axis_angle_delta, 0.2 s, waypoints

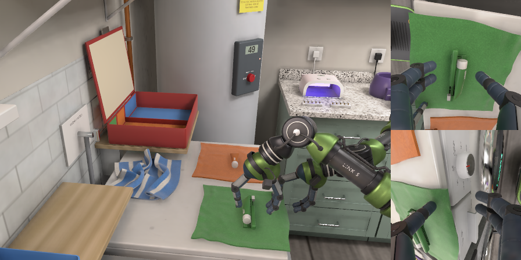R 387 -92 0, 53 0 -85, -85 1 -53, 62, tips 0 -40 146, 12 39 147, -12 39 147. L 494 44 73, 7 0 -100, 100 3 7, 62, tips 0 41 146, 12 -39 147, -12 -39 146. Base. Camera 561 791 628, 11 -90 -42, -99 -13 1

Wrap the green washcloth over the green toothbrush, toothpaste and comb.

right position: 0.0 0.0 0.0; gripper: 6.3; thumb: 0.0 0.0 0.0; index: 0.0 0.0 0.0; middle: 0.0 0.0 0.0
left position: -0.2 0.0 -0.1; rotation: 0.21 -0.98 0.00 0.4; gripper: 6.3; thumb: 0.0 0.0 0.0; index: 0.0 0.0 0.0; middle: 0.0 0.0 0.0
base: 0.0 0.0 0.0
